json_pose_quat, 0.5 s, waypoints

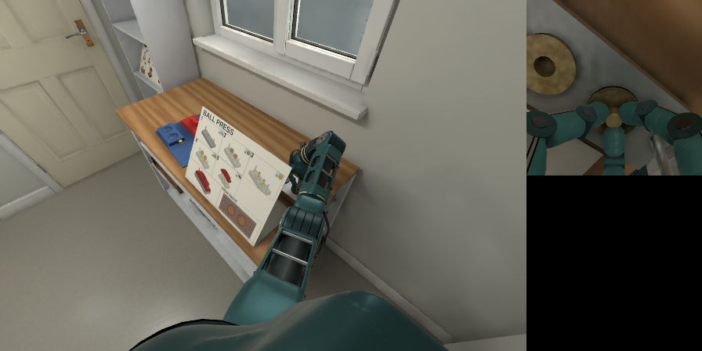R 354 -507 53, 0 0 -100, -99 -14 0, 11, tips 0 -15 152, 12 7 153, -12 7 153. Base. Head -45 49. Camera 85 -55 688, 47 -47 -75, -70 -71 0
{"arm": {"position": [0.354, -0.507, 0.053], "rotation": [0.001, 0.755, -0.656, 0.000], "gripper": 0.011, "thumb": [0.000, -0.015, 0.152], "index": [0.012, 0.007, 0.153], "middle": [-0.012, 0.007, 0.153]}, "base": [0.000, 0.000, 0.000], "head": [-0.782, 0.849]}

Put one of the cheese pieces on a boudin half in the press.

{"arm": {"gripper": 0.018, "thumb": [0.000, -0.019, 0.152], "index": [0.014, 0.008, 0.153], "middle": [-0.014, 0.008, 0.153]}, "head": [-0.780, 0.850]}
